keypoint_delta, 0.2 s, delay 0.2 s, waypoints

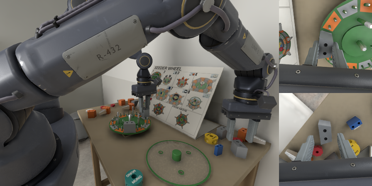R 317 242 371, 0 100 0, -98 0 17, 46. L 20 224 586, 0 100 0, -84 0 -54, 24. Base. Camera 300, 0 24 97, 100 2 0

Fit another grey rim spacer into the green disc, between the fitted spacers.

R500522500500500500500500500 L500512500520500513480500487
